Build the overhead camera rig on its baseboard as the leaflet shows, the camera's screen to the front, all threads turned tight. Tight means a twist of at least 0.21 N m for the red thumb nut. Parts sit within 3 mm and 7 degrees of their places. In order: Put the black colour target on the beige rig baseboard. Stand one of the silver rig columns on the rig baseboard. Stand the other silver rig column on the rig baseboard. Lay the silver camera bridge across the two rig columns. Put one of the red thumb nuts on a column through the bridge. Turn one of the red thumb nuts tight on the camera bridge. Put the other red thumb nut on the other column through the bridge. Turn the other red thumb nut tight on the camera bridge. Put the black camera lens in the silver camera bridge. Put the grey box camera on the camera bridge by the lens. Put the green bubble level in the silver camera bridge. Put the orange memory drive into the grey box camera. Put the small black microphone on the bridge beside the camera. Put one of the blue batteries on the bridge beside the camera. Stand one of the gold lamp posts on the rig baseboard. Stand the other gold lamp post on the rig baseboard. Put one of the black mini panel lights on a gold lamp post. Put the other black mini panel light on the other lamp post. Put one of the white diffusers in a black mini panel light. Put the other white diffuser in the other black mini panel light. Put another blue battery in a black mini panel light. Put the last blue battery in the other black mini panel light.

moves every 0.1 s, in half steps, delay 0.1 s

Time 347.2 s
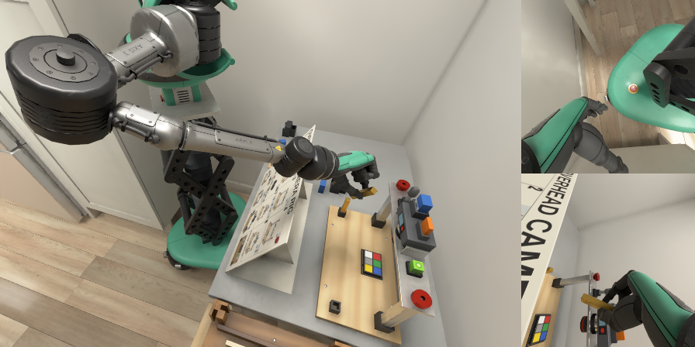C546 R557605336563573473563473573003t518533624i518557625m506545563r490543556l478542551e438537320 L429744510437575481424435492096t515512623i521394624m504394625r487393622l472396602e425611502

R464504387481486490500
R464510387481486490500e480516508
R467526393479484489500
R468546401478482487500
R473576420475480486500
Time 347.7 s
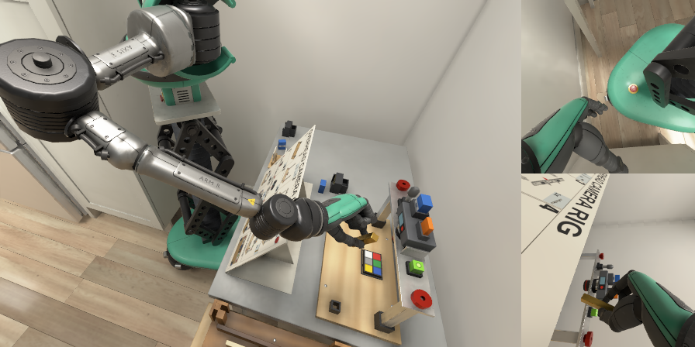C546 R550607310572563470551481584003t518533624i518557625m506545563r490543556l478542551e434540322 L429744510437575481424435492096t515512623i521394624m504394625r487393622l472396602e426611502

R482598443473480487500e531574496
R490612469475482486500e539578500
R496614489479484489500e541582505
R497606499482488492500
R498592501487490494500
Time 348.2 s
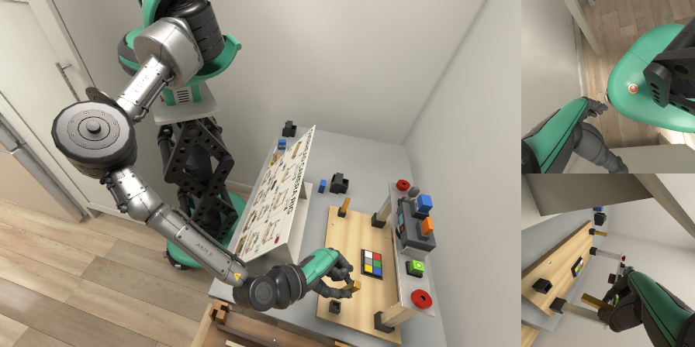C546 R546631296584547472534494594003t518533624i518557625m506545563r490543556l478542551e441561323 L429744510437575481424435492096t515512623i521394624m504394625r487393622l472396602e426611502

R498572501492494497500
R501552502496498500500
R501528502
hold
hold
